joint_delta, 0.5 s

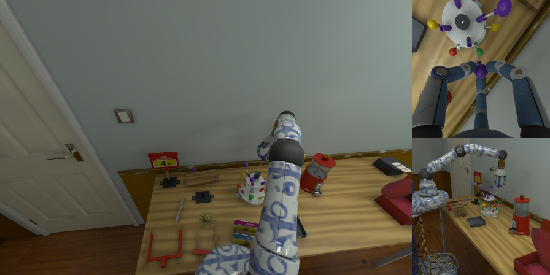R joints 26 53 -10 51 18 83 -36, 593 -258 257, 1 19 -98, 100 2 2, 18, tips 0 -17 146, 15 8 145, -15 9 146. Torso joints 586. Base. Camera 26 140 846, 80 -9 -59, -12 -99 0

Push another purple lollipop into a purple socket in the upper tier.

R506505494503500502512485t500509496i489494494m512493494
